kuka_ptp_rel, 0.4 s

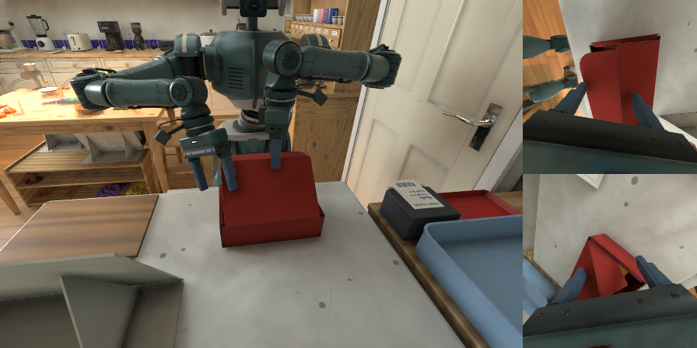R joints 83 43 -81 107 -107 76 106, 513 -127 121, 35 21 -91, -59 -70 -39, 90. L joints 95 16 -84 87 -87 98 143, 469 22 169, 2 1 -100, 95 -31 2, 81. Torso joints 381. Base. Camera 981 -83 448, -83 10 -54, 12 99 1

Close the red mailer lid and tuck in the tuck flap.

R: PTP_REL {A1 0.86, A2 -7.62, A3 0.63, A4 -17.13, A5 6.13, A6 -0.18, A7 -20.66}
R: GRIP(87.7)
L: PTP_REL {A1 -1.41, A2 -0.29, A3 -0.96, A4 0.32, A5 -0.99, A6 -1.32, A7 0.61}
